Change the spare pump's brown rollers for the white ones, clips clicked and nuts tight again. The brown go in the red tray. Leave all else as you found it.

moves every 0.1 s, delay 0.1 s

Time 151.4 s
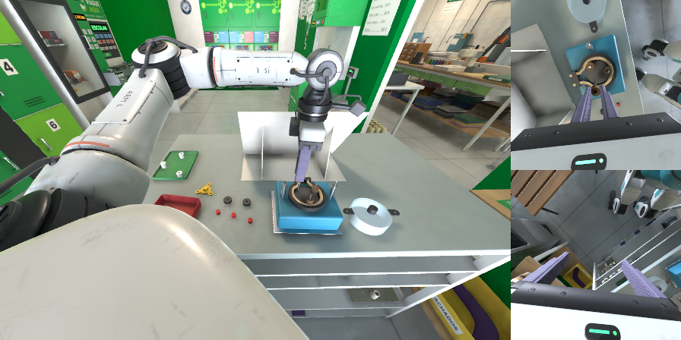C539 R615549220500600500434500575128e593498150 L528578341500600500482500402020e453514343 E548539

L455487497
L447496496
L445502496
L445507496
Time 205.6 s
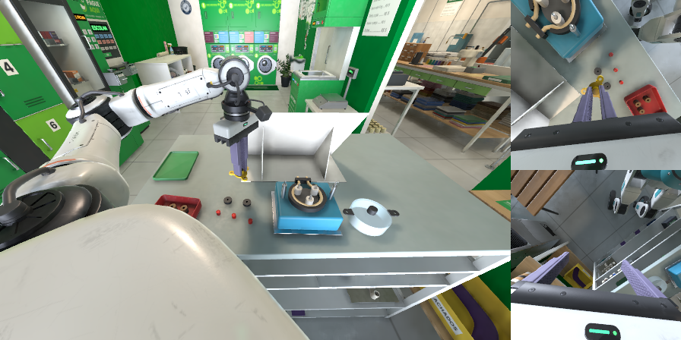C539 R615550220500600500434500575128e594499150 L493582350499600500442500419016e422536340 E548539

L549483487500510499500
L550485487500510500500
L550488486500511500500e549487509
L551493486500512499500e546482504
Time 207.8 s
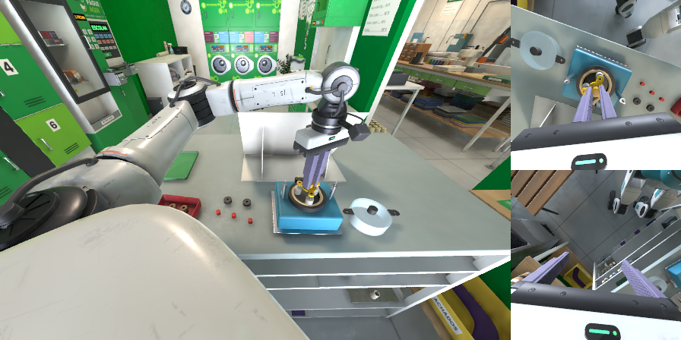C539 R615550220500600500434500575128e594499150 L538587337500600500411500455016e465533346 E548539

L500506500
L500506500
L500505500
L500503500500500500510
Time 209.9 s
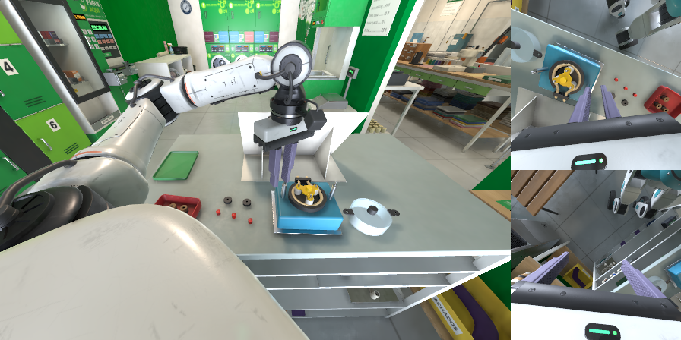C539 R615550220500600500434500575128e594499150 L510580331501600501413501451025e439532345 E548539

L463532491499498501500
L472540493
L481544495499499501500
L488544497
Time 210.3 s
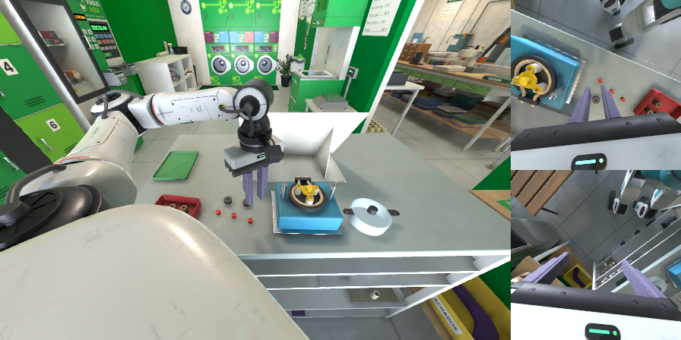C539 R615550220500600500434500575128e594499150 L497596328500600500414500449025e424538341 E548539

L493538498
L497528499
L499516500
L500507500
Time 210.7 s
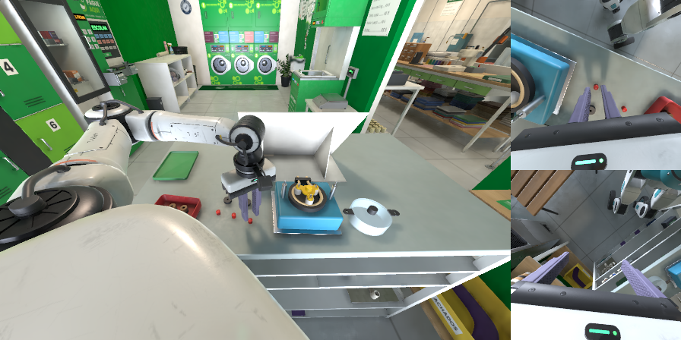C539 R615550220500600500434500575128e594499150 L495609328500600500414500449025e421541340 E548539

hold
hold
L500500500500499500500
hold
hold
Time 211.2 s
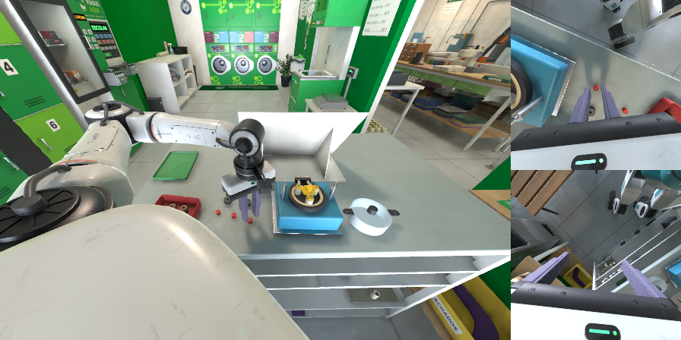C539 R615550220500600500434500575128e594499150 L495610328500600500414500448025e421542340 E548539

L500506501
L499511501e498499500
L499512500e500499500
L500511500500500500482
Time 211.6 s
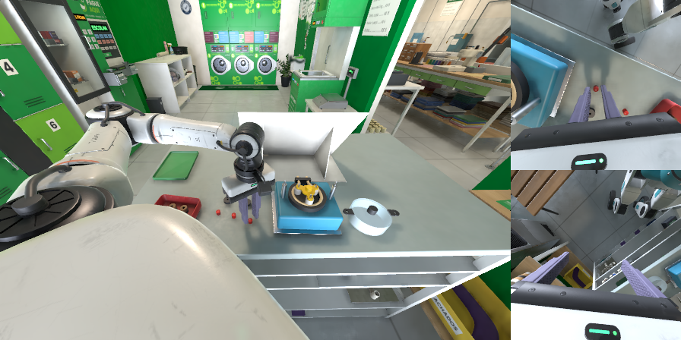C539 R615550220500600500434500575128e594499150 L495613328500600500414500448025e421541340 E548539

L501507500
L500503500
hold
hold
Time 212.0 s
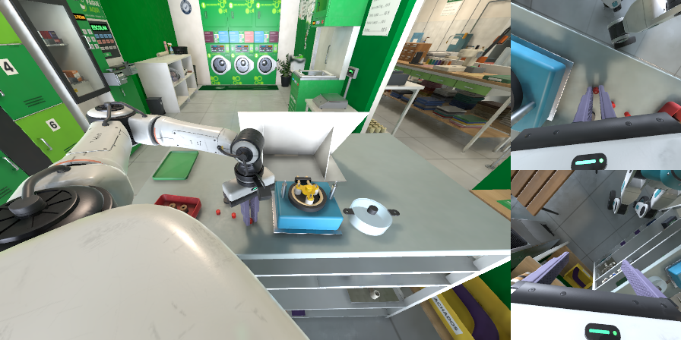C539 R615549220500600500434500575128e593498150 L495615328500600500414500448013e422542340 E548539

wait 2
L500497500
L500491500
L501480501
L502469501
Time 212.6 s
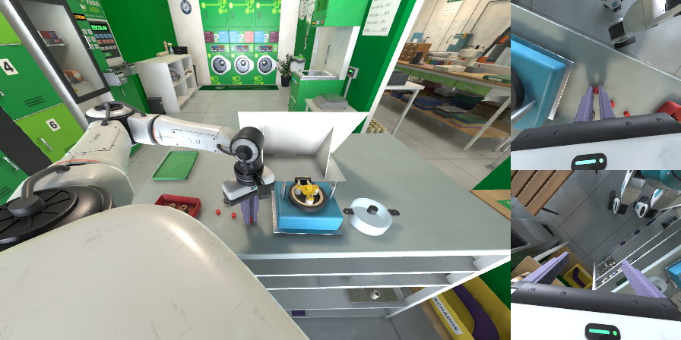C539 R615549220500600500434500575128e593498150 L495612328500600500415500448013e421541340 E548539

L505460502
L509455503500499500500
L515455505
L521457508500499500500e526484509
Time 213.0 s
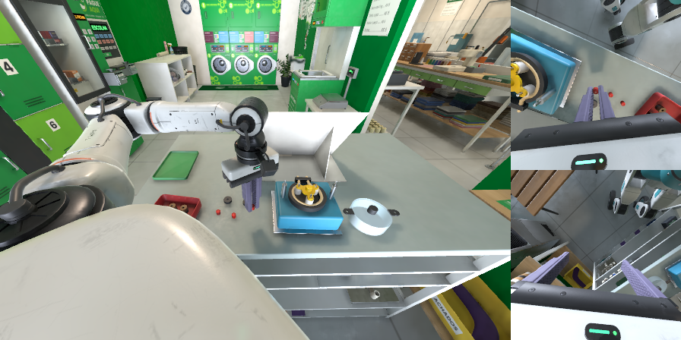C539 R615549220500600500434500575128e594498150 L498594329500600500415500447013e426537342 E548539

L528463511500499500500e533484510
L534470513500498500500
L540481515
L544491516501498500500
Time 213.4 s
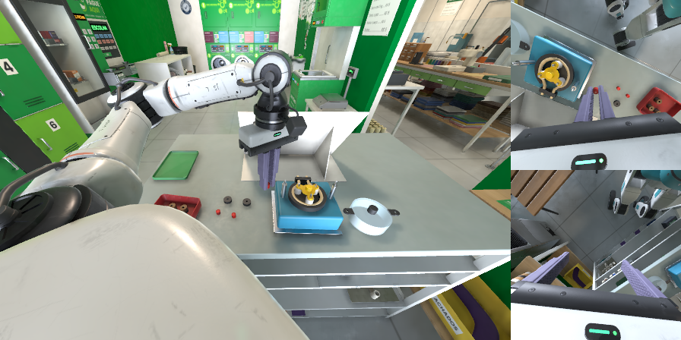C539 R615549220500600500434500575128e594498150 L512579334500600499416500446013e443531346 E548539

L544502516
L540512515501498499500
L528518511
L516520507501499499500
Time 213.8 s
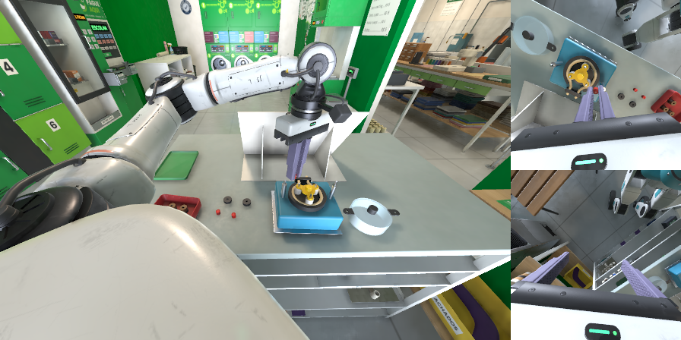C539 R615549220500600500434500575128e593498150 L529580340499600499418499443013e458531347 E548539

L507514504
L502507501
hold
L500501500
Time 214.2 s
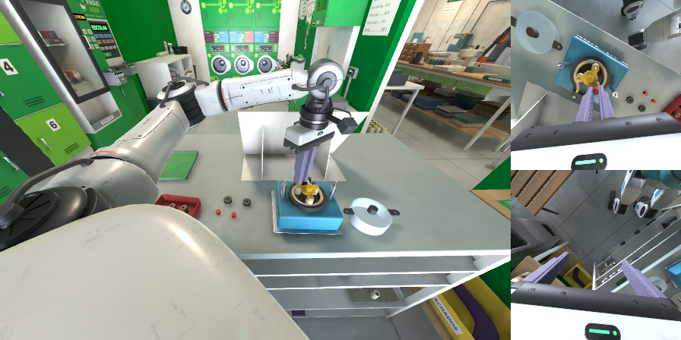C539 R615549220500600500434500575128e593498150 L532585341500600500418500443013e459533347 E548539

L500501500
hold
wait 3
L499501500
L499503501
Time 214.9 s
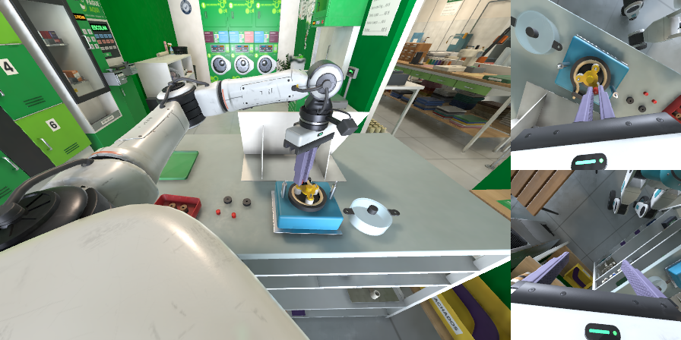C539 R615549220500600500434500575128e593498150 L532586341500600500418500443013e459533347 E548539

L500505501
L500506500
L500506500
L500505500
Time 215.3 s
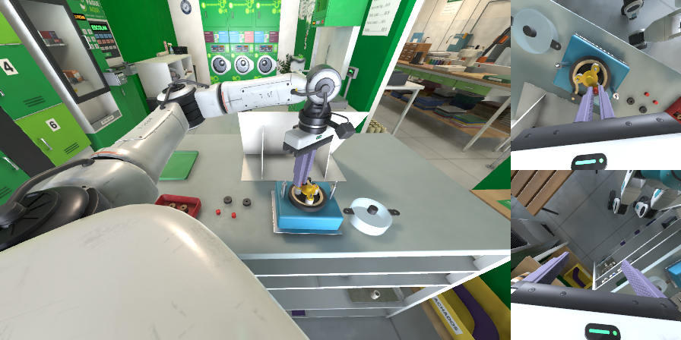C539 R615549220500600500434500575128e593498150 L532588341500600500418500443013e458534347 E548539

L500505500
L500506500
L500508500
L500510500
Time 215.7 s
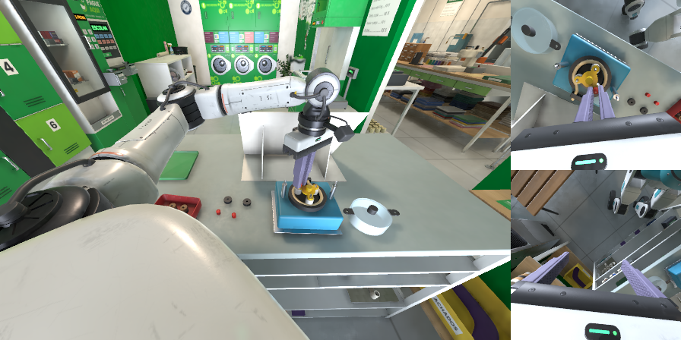C539 R615549220500600500434500575128e594498150 L532589342500600501418501443013e458534347 E548539

L500510500
hold
hold
L500505500
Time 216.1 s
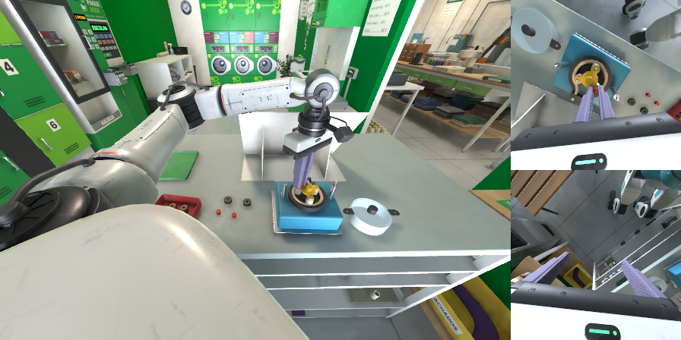C539 R615549220500600500434500575128e594498150 L532589342501600501418501443013e458535347 E548539

L500501500499500501513
hold
hold
hold
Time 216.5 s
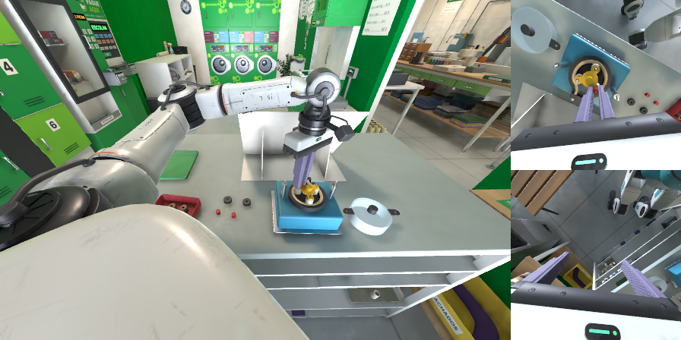C539 R615549220500600500434500575128e594498150 L532589341500600500418500443025e459534347 E548539

L500500500
hold
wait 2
L500498500
L500494500
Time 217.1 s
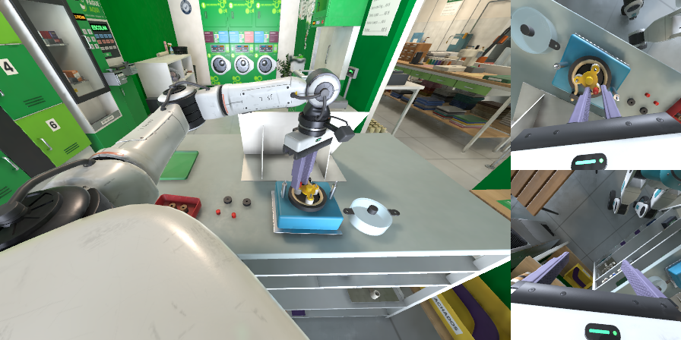C539 R615549220500600500434500575128e593498150 L532589341500600500418500443026e458534347 E548539

L496483500500499500500e497489499
L490474498500498500500
L478474495500498500500
L466480494500497500500
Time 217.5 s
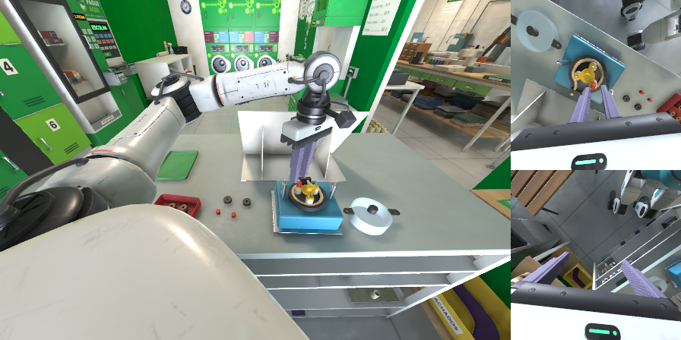C539 R615549220500600500434500575128e593498150 L527579340500600500419500441026e454530347 E548539

L455493492500497500500
L449505491499497500500
L448515490499497501500
L449523491499497501500
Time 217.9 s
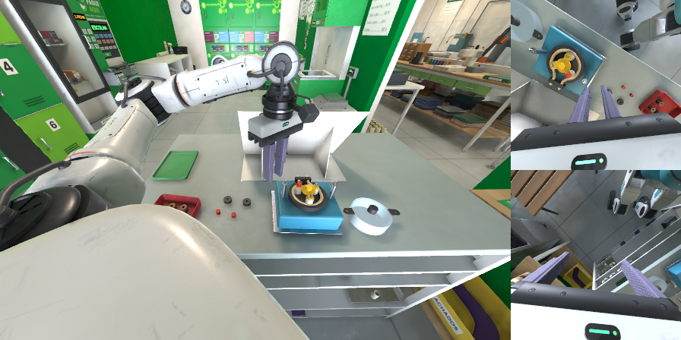C539 R615549220500600500434500575128e594498150 L506580337501600500422501437026e434533344 E548539

L453530491500497501500
L457535492500497501500
L464540493499498501500
L472542495499498501500
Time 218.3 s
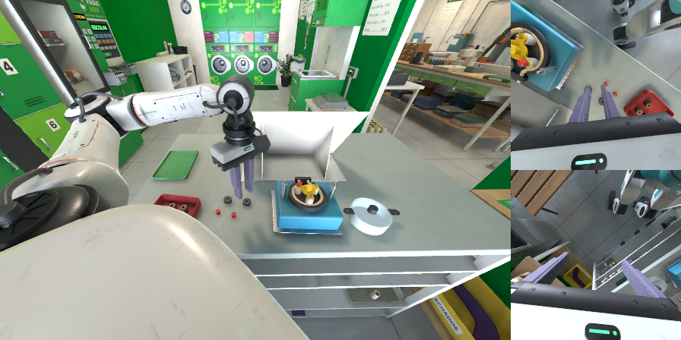C539 R615549220500600500434500575128e594498150 L487595334500600500425500434026e413538335 E548539

L482538497500498500500
L491530498500498500500
L497518499
L499507500
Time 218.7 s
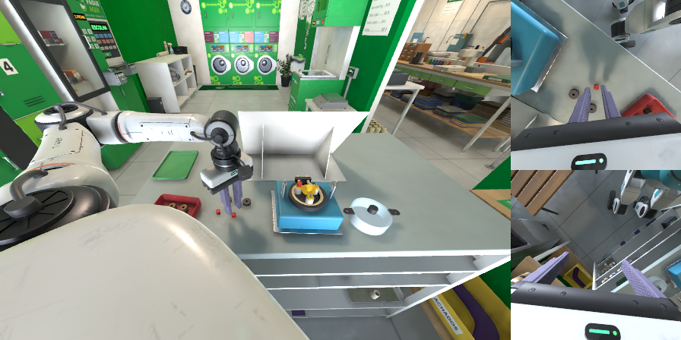C539 R615549220500600500434500575128e593498150 L482609333500600500427500432026e407540331 E548539

L500502500
hold
hold
hold
L500505500
